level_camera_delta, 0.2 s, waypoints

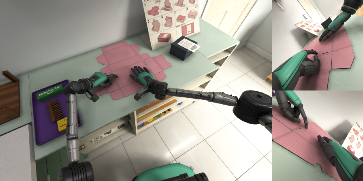R 9 600 445, -15 94 31, -41 -35 84, 30, tips 56 104 74, 27 143 97, 5 153 102, -17 142 101, -40 122 85. L -174 579 427, 19 94 28, -54 34 -77, 0, tips 32 -78 94, 29 -114 119, 6 -40 64, -10 -37 59, -22 -38 54. Base. Camera 1464, -2 83 56, 100 3 0

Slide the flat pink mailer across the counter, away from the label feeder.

R500520502500500500501t500500500i500501500m500500500r499503496l500500500 L501506500498500501500t501500500i499507503m500500500r500500500l500500500 B500500500
